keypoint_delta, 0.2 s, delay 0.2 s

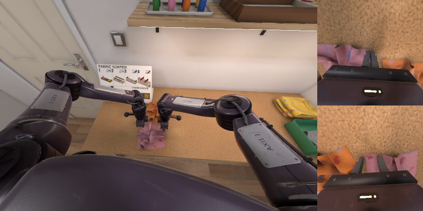R 40 711 328, 1 100 -1, -7 -1 -100, 41. L -116 715 339, 0 100 -3, 7 3 100, 2. Base. Camera 728, 0 81 59, 100 0 0

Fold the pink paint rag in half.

R500506498500501506499501497 L500501500499500494500500503 B500500500
